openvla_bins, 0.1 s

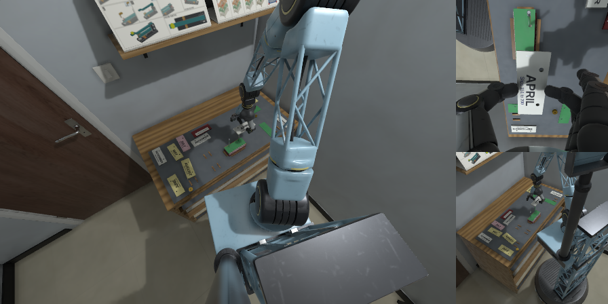R 104 -164 982, 0 50 87, -56 -72 41, 46, tips 0 -37 158, 30 95 177, 0 33 160, -30 95 176. Base. Camera 1736, 0 -50 -86

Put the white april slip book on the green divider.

117 140 121 128 128 127 52 128 128 128 128 128 128 128 128 128 128 128 128 128 128 128
